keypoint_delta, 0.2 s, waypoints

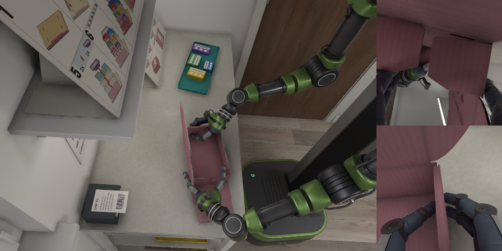R 86 988 619, -78 62 -8, -12 -2 99, 5, tips 0 -9 143, 12 13 146, -12 13 146. L 124 951 420, -6 24 97, -99 12 -9, 125, tips 0 72 145, 12 -68 148, -12 -71 147. Base. Camera 1823, 6 83 55, 100 -7 0

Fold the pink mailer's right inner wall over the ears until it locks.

R497492509506503491506505481t500508496i500493498m500490496 L500501500504500501495503500t500500500i500501500m500501500 B500500500
